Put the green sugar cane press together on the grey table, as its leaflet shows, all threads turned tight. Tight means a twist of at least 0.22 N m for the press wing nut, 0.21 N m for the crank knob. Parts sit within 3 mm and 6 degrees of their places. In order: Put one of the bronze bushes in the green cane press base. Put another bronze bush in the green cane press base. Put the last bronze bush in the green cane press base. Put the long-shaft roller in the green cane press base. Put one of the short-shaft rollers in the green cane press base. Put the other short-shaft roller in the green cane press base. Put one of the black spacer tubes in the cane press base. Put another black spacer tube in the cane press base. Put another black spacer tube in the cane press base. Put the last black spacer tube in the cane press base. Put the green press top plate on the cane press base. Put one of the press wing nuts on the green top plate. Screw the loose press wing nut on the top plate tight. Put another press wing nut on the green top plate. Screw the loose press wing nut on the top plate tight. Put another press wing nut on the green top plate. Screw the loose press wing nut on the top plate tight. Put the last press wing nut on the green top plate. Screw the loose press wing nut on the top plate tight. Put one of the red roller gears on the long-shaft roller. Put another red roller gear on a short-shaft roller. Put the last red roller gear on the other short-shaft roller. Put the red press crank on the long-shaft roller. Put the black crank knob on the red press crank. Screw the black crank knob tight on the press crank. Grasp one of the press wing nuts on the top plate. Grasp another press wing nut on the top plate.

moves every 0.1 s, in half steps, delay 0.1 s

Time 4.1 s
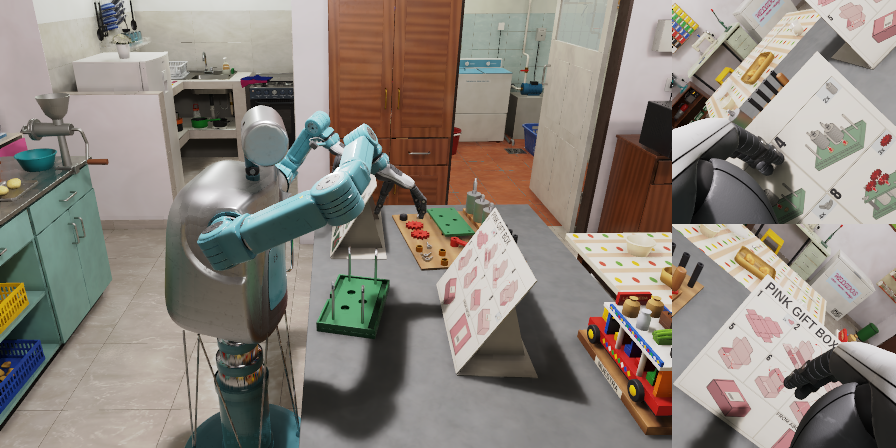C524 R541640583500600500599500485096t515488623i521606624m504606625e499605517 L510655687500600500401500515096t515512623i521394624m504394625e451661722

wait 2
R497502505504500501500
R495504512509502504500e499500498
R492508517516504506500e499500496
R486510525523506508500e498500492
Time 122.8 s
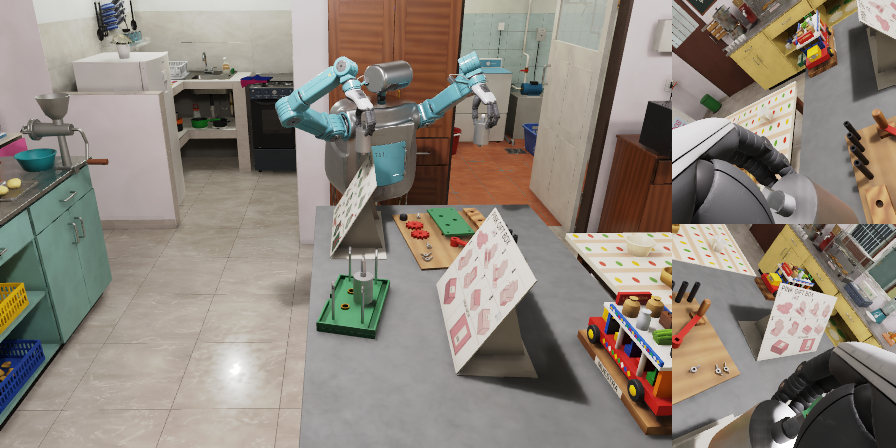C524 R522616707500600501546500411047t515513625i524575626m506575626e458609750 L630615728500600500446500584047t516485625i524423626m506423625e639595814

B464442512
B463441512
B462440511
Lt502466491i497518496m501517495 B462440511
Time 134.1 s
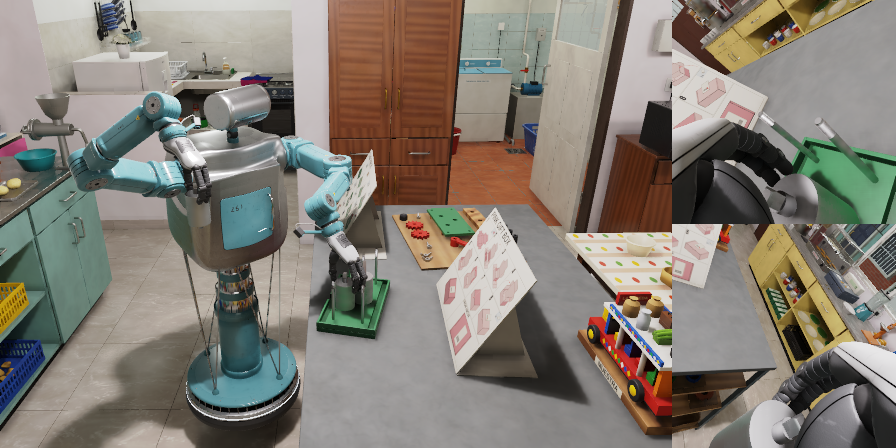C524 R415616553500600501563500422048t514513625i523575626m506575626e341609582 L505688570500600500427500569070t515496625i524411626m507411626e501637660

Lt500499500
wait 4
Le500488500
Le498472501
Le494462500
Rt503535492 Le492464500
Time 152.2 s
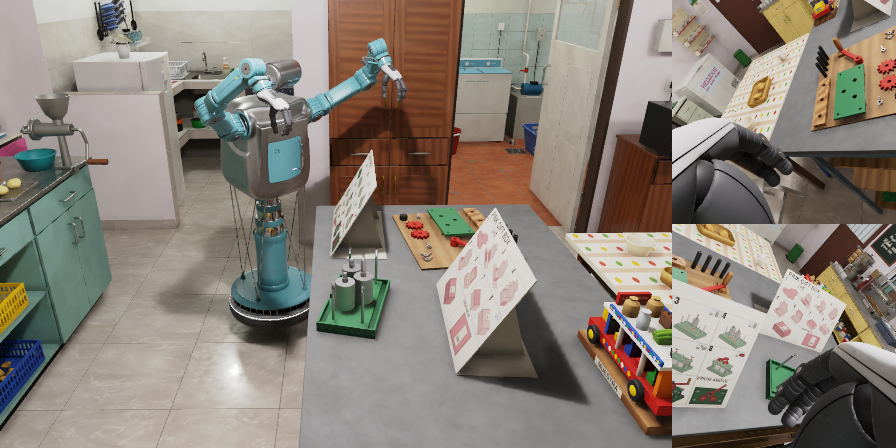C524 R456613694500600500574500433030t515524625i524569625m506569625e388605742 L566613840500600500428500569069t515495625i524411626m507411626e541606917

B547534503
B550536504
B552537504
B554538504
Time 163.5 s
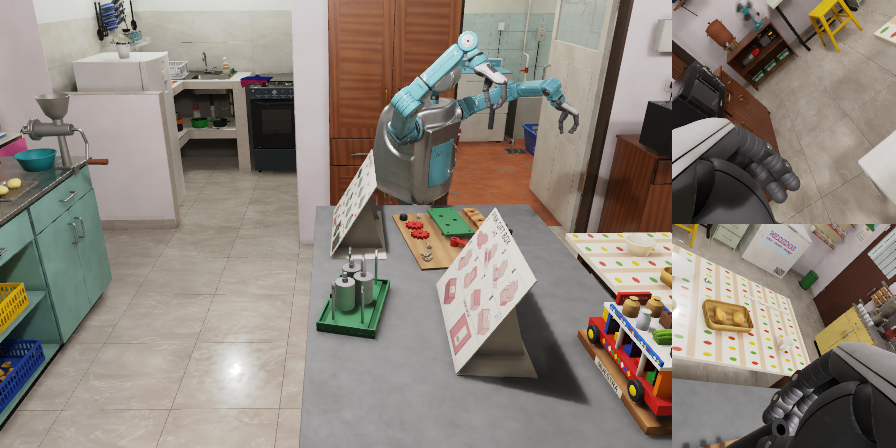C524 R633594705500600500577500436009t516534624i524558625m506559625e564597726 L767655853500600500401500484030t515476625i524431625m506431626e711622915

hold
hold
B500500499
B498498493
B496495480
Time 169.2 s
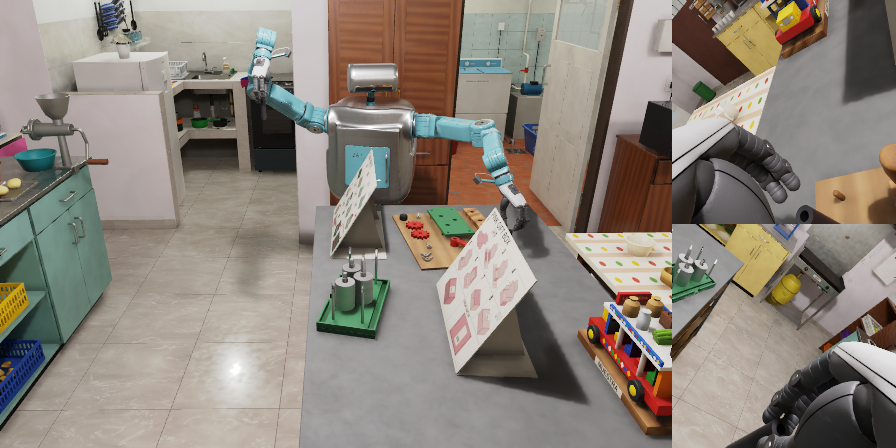C524 R434594746500600501476500403009t516534624i524558625m506559625e422597818 L646686659500600500441500581030t515476625i524431625m506431626e641631752

L501526502
L500516500
L500510500
hold
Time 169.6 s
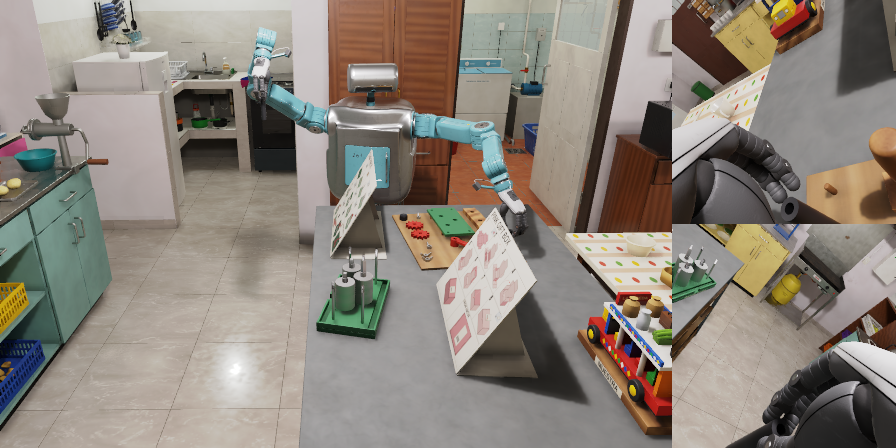C524 R434594746500600501476500403009t516534624i524558625m506559625e422597818 L646691659500600500441500581030t515476625i524431625m506431626e641633752

L500502500
Lt500496500i500503500m500504500
Lt500494500i500505500m500506500
Lt500494500
Lt500494500i500505500m500506500
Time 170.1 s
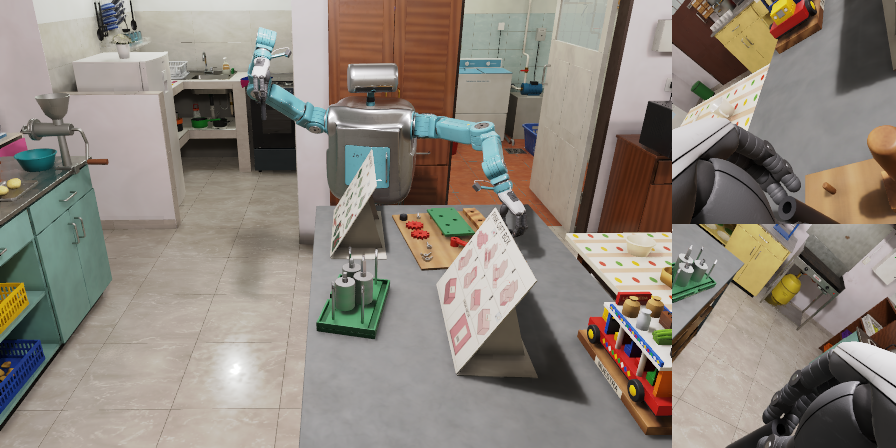C524 R434594746500600501476500403009t516534624i524558625m506559625e422597818 L646692659500600500441500581025t515473625i524433625m506434626e641634751

Lt500495500i500505500m500506500
Lt500495500i500505500m500506500
Lt500495500i500505500m500506500
Lt500500499i500505500m500501499
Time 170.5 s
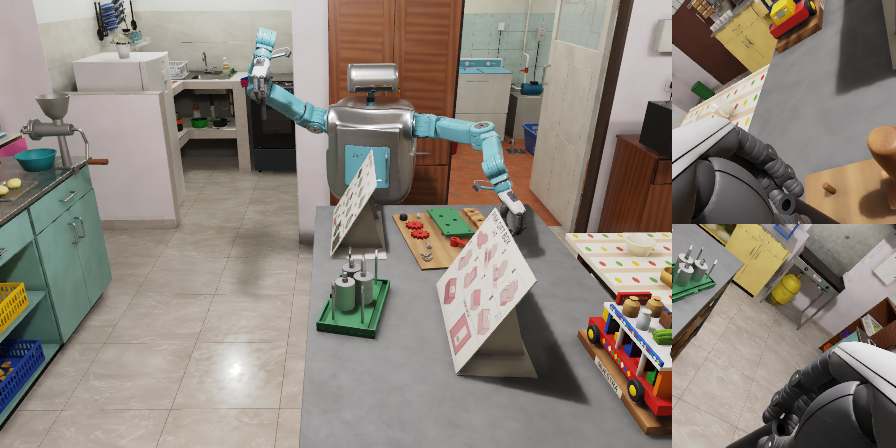C524 R434594746500600501476500403009t516534624i524558625m506559625e422597818 L646692659500600500441500581013t515467625i524439625m507440626e641634751

Lt500497499i500501500m500502499
Lt500492498i499502499m500504498
Lt501488497i499502499m500506498
Lt500491498m500505498
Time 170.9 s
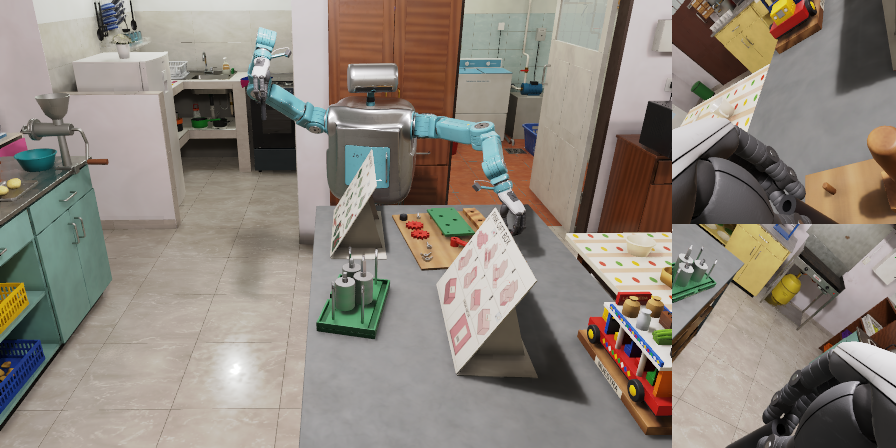C524 R434594746500600501476500403009t516534624i524558625m506559625e422597818 L646692659500600500441500581011t516467625i524441626m507441626e641634751

L500498500
L500494500m499505498
L500490500
L500482500
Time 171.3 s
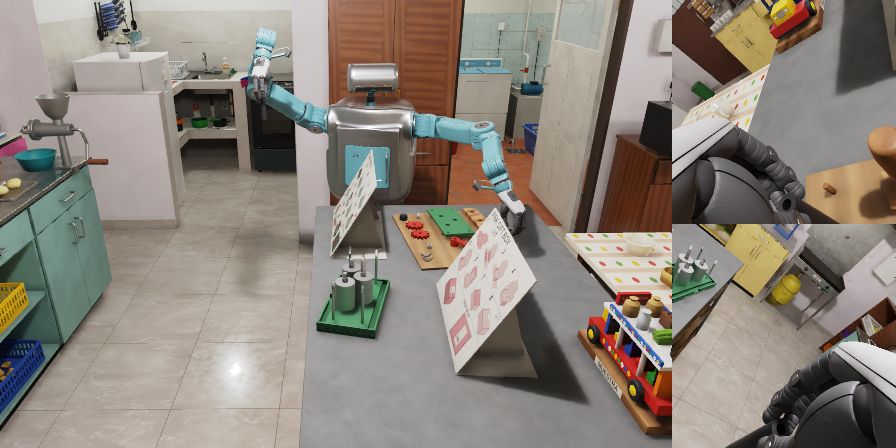C524 R434594746500600501476500403009t516534624i524558625m506559625e422597818 L646691659500600500441500581010t516466625i524441626m507442626e641634752

L500472500
L500468500
L500468500
L500472500
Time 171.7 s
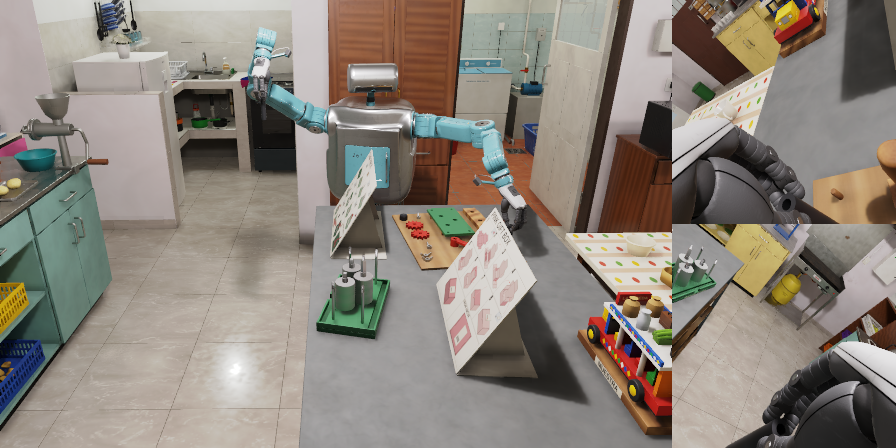C524 R434594746500600501476500403009t516534624i524558625m506559625e422597818 L646686659500600500441500581010t516466625i524441626m506442626e642632752

L500480500
hold
L500498500
hold
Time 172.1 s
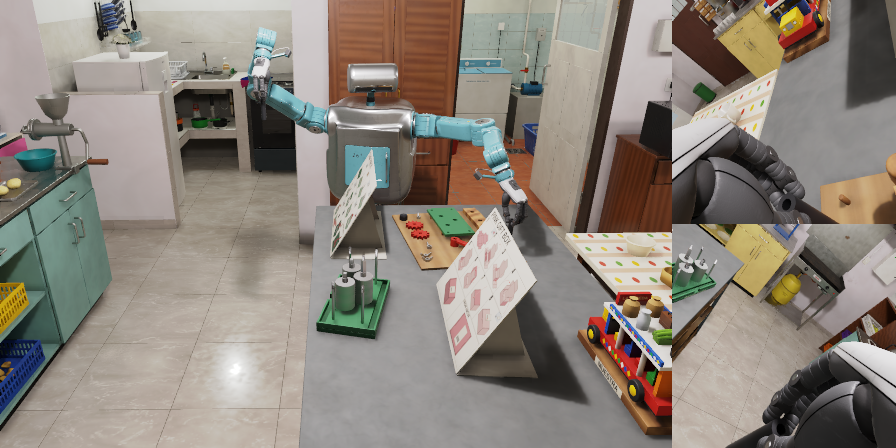C524 R434594746500600501476500403009t516534624i524558625m506559625e422597818 L646681659500600500441500581010t516466625i524441626m506442626e641630752

hold
R516506491 L495484504500502500500
R534512480500498500500 L488466510500506500500
R553518467 L479446514500510500500
R569524456500498500500 L468432521500512500500
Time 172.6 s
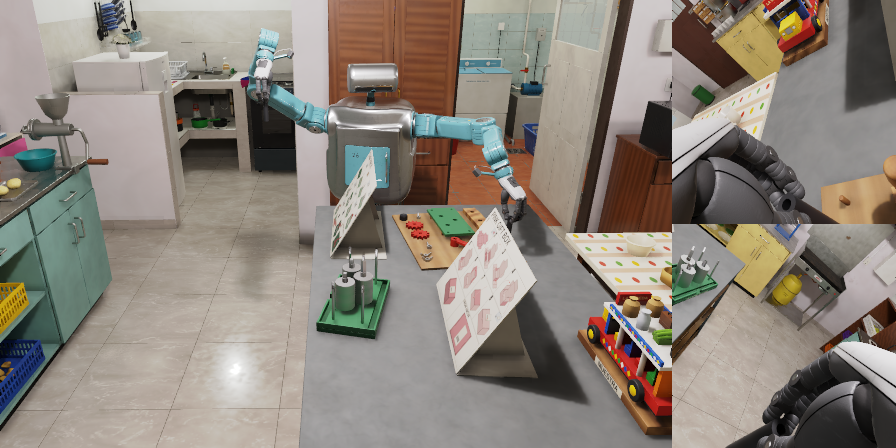C524 R437596744500600501476501403009t516534624i524558625m506559625e422597816 L645678660500600500443500582010t516466625i524441626m506442626e643629753

R585530447500496500500 L451426532500520500500
R596534442500496500500e537490453 L437426542500526500500e525468530
R599534439500496500500e544488450 L430428548500530500500e522468527
R599536439500496500500e549492445 L426430549501532502500t499491497i499504498e517474522
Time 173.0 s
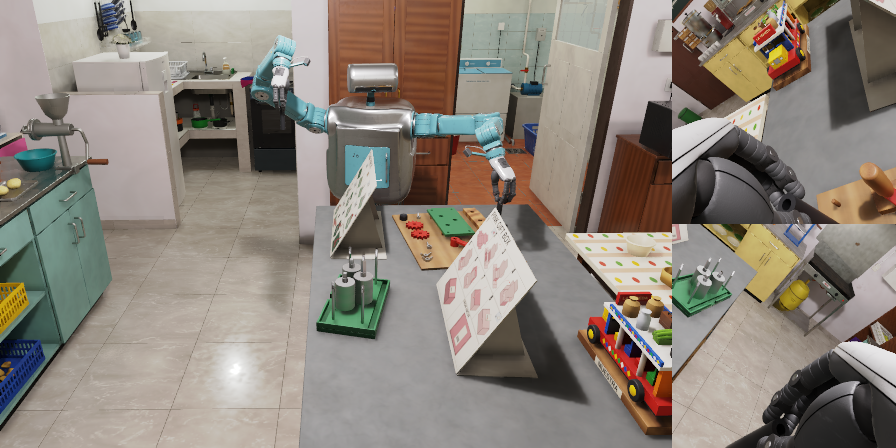C524 R455602734499600501478501402009t516534624i524558625m506559625e428595807 L635663667500600499455501589010t516466625i524441626m506442626e647623758

R599536437500496500500e554496441 L425430550502532501500t499490497i499505498
R601536437500496500500e563498441 L425430550502532499500m500506498
R601536439498496501500e568500444 L426428549500532500500
R599536439498496501500e574504444 L426428549501532502500t500490497
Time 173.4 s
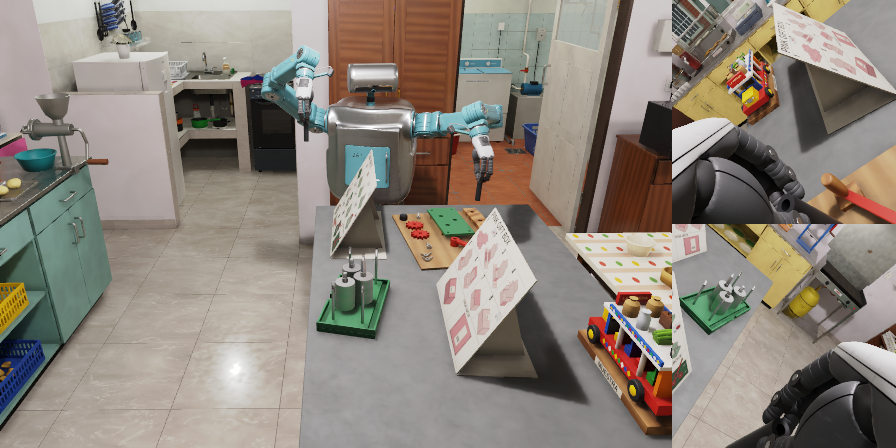C524 R477610720499600502481501402009t516534624i524558625m506559625e441594795 L619647677500600499477501597009t515466625i524441625m506442626e650618763

R598534440500496500500e581508447 L424428548502532501500m500506497
R592532441500496500500e586510451 L424430548502532499500
R580528451498496501500 L428432549500530500500
R564522462 L432434546501528502500
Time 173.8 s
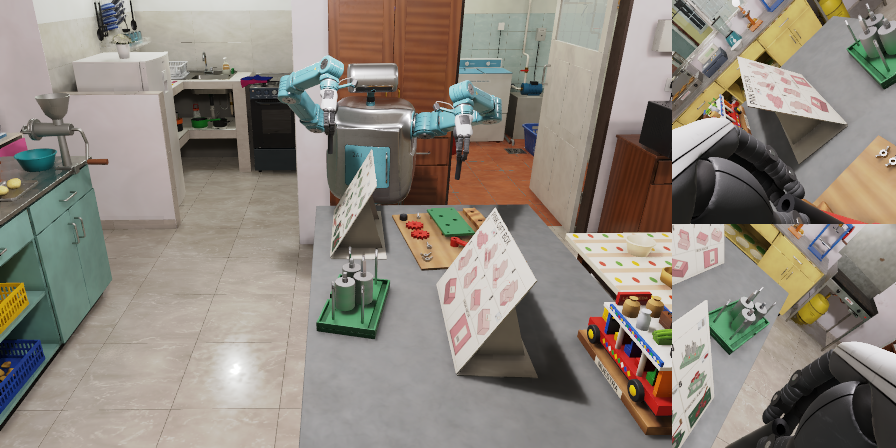C524 R498617707498600502484502401009t516534624i524558625m506559625e459595783 L603632688500600499501501600009t515466625i524441625m507442626e648612763

R543516474 L440442539502526501500
R527510484500498500500 L453454532502520499500
R512504492 L468468521500514500500
L481482514500508500500
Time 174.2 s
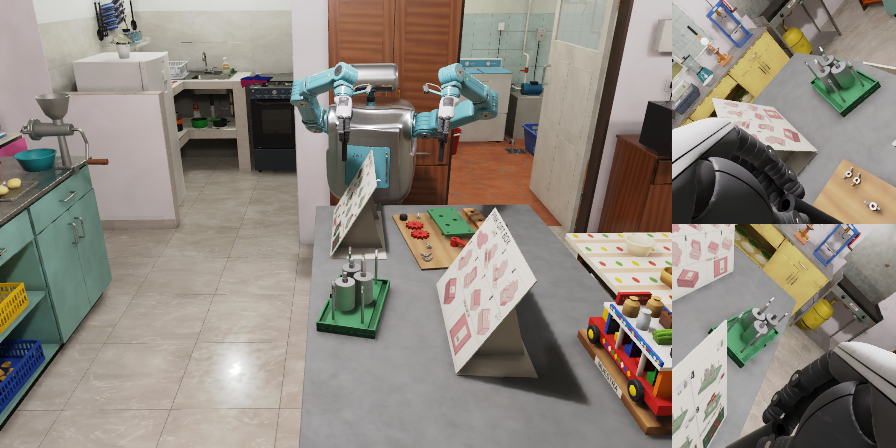C524 R508621701498600502485501401009t516534624i524558625m506559625e470598778 L590620697500600500519500598009t515466625i524441625m507442626e643606762

R500500500 L491492507
hold
hold
L500500500
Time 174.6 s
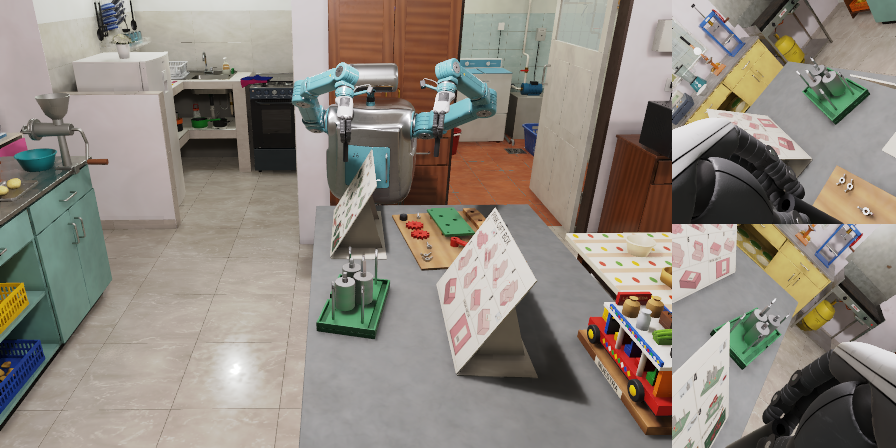C524 R509621701498600502486501401009t516534624i524558625m506559625e470598778 L587617698500600500523500597009t515466625i524441625m507442626e642605762

hold
Rt501510497m500497499 B500496502
B500489506
L496500501500502500500 B500481510
B500473513
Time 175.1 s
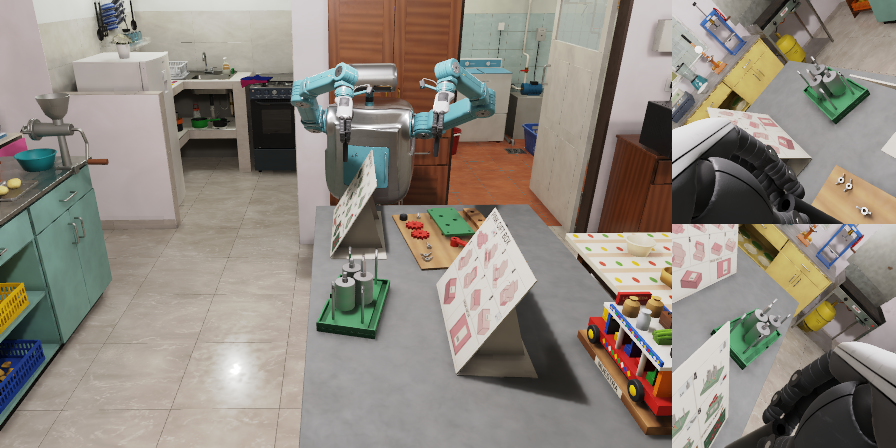C524 R508621701498600502487501401009t516534624i524558625m506559625e469598778 L586617700500600500522500598009t515466625i524441625m507442626e641605763

B500465517
B500459521
B501453524
B501447526
